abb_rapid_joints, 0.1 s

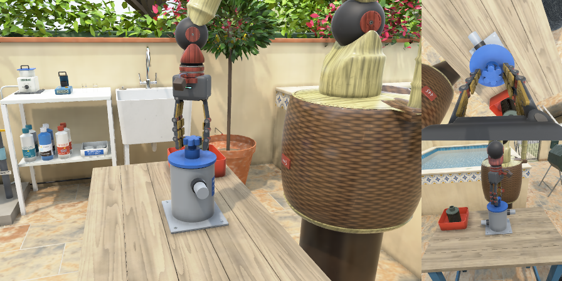R joints 1 7 44 105 0 24 113, 469 -9 1021, 0 0 -100, 91 -41 0, 58. Torso joints 398. Camera 549 844 1291, -14 -94 -30, -99 15 0
MoveAbsJ [1.4,6.9,43.7,105.3,0.0,23.7,113.1], vmax, fine, tool0;
g_MoveTo 57.8;
Set_torso [397.6];

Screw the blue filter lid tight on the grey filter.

MoveAbsJ [1.5,6.9,43.6,105.3,0.2,23.8,85.8], vmax, fine, tool0;
